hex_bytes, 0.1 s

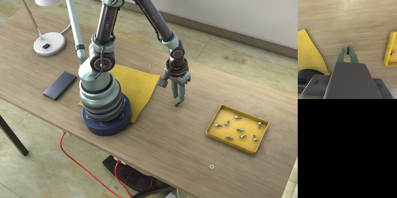R 4 947 764, -1 100 0, 73 0 -68, 18. Camera 980, -8 78 63, 99 11 0

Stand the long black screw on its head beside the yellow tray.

7EE80683F800800800C5F
